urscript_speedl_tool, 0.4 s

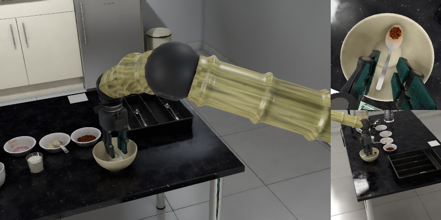R -182 755 1140, 0 100 0, 85 1 53, 32. Camera 832, -1 47 88, 100 2 0

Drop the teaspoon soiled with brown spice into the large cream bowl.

speedl(in_tool([-0.001, -0.002, -0.167, 0.00, 0.00, 0.00]), a=5)
rq_move(43)
